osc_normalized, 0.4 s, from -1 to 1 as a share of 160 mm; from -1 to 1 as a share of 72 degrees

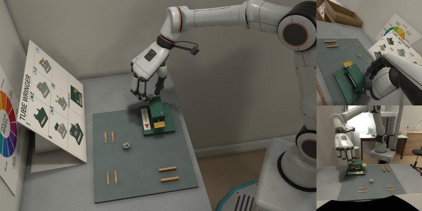R 642 -29 117, 1 -2 -100, 51 86 -1, 30, tips 21 41 177, 34 92 178, 9 92 178, -14 57 94, -31 56 84. Base. Camera 251 732 934, 30 -63 -72, -91 -41 -2

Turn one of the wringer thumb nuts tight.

[0.013, -0.006, 0.000, 0.003, -0.003, 0.481, 0.56, 0.000, 0.000, 0.000, 0.000, 0.000, 0.000, 0.000, 0.000, 0.000, 0.000, 0.000, 0.000, 0.000, 0.000, 0.000, 0.000, 0.000, 0.000]
